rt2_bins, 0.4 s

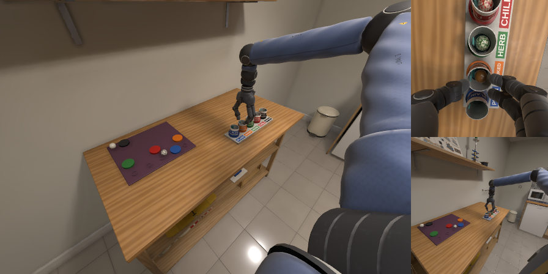R 768 -570 98, -2 -2 -100, -95 -30 3, 34, tips 0 -30 177, 15 27 178, -15 27 178. Base. Head -24 40. Camera 134 -43 627, 70 -31 -64, -41 -91 0

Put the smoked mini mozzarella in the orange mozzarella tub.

0 128 128 128 128 128 128 161 128 125 128 128 131 128 128 131 128 128 128 128 128 128
